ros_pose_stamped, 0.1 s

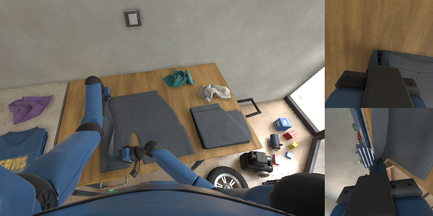R 262 247 871, -16 91 -38, 6 -37 -93, 4. L 676 369 818, 26 4 -97, 18 -98 0, 13. Base. Head 0 57. Camera 99 0 1599, 54 0 -84, 0 -100 0
right_pose: {position: {x: 0.2619, y: 0.2473, z: 0.8714}, orientation: {x: -0.827, y: -0.070, z: 0.049, w: 0.556}}
right_gripper: {position: 0.0039}
left_pose: {position: {x: 0.6764, y: 0.3694, z: 0.8181}, orientation: {x: -0.987, y: -0.089, z: -0.131, w: 0.011}}
left_gripper: {position: 0.0129}
base: {forward: 0.0000, left: 0.0000, turn_left: 0.000}
head: {pan: 0.000, tilt: 0.999}

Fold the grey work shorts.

right_pose: {position: {x: 0.2624, y: 0.2473, z: 0.8714}, orientation: {x: -0.826, y: -0.069, z: 0.050, w: 0.557}}
right_gripper: {position: 0.0000}
left_pose: {position: {x: 0.6765, y: 0.3665, z: 0.8157}, orientation: {x: -0.987, y: -0.089, z: -0.131, w: 0.011}}
left_gripper: {position: 0.0069}
head: {pan: -0.002, tilt: 0.998}
